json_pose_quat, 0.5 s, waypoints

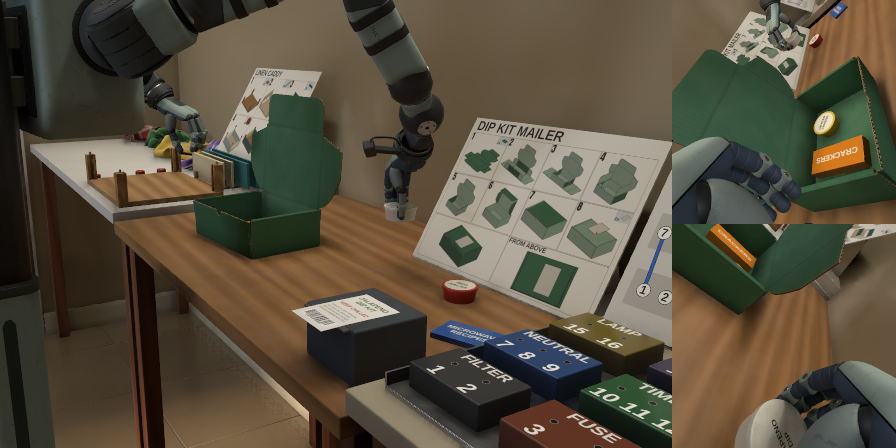R 499 -285 923, 1 0 -100, 46 89 0, 48, tips 13 8 105, 18 67 105, 4 70 105, -11 67 102. L 356 257 981, 8 -11 -99, -57 81 -13, 20, tips 13 -23 104, 17 -55 105, 3 -56 106, -11 -56 102. Base. Camera -296 -1170 1198, 58 78 -25, 80 -60 0
{"right": {"position": [0.499, -0.285, 0.923], "rotation": [0.006, 0.237, 0.971, 0.001], "gripper": 0.048, "thumb": [0.013, 0.008, 0.105], "index": [0.018, 0.067, 0.105], "middle": [0.004, 0.070, 0.105], "ring": [-0.011, 0.067, 0.102]}, "left": {"position": [0.356, 0.257, 0.981], "rotation": [0.022, -0.304, 0.951, -0.062], "gripper": 0.020, "thumb": [0.013, -0.023, 0.104], "index": [0.017, -0.055, 0.105], "middle": [0.003, -0.056, 0.106], "ring": [-0.011, -0.056, 0.102]}, "base": [0.000, 0.000, 0.000]}

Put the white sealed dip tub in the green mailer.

{"right": {"position": [0.419, -0.114, 0.930], "rotation": [0.003, 0.142, 0.990, -0.001], "gripper": 0.033, "thumb": [0.014, 0.035, 0.099], "index": [0.018, 0.052, 0.102], "middle": [0.004, 0.060, 0.103], "ring": [-0.010, 0.063, 0.101]}, "left": {"thumb": [0.013, -0.023, 0.105]}}
